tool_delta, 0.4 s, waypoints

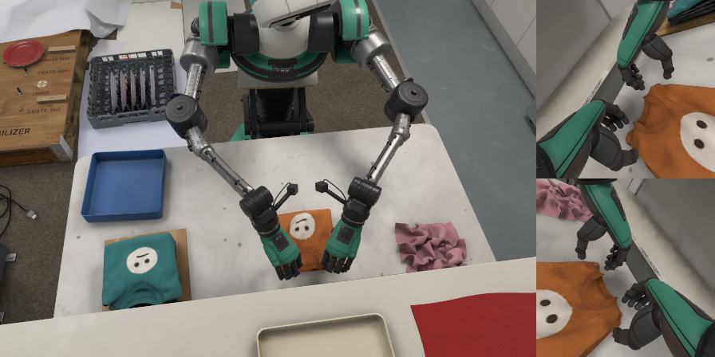R 62 1031 394, -2 100 3, 64 3 -76, 46, tips 15 16 124, 21 77 125, 4 77 125, -12 78 122, -27 80 110. L 190 1034 412, 2 100 4, 44 -4 90, 46, tips 14 -17 125, 21 -78 125, 4 -77 125, -12 -78 121, -28 -79 110. Base. Camera 1093, 1 85 53, 100 -2 0

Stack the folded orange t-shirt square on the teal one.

R502506507501500500501t500500500m500500500r500500500l500500500 L503494507499499501501t500500500i500500500m500500500r500500500l500500500 B500500500
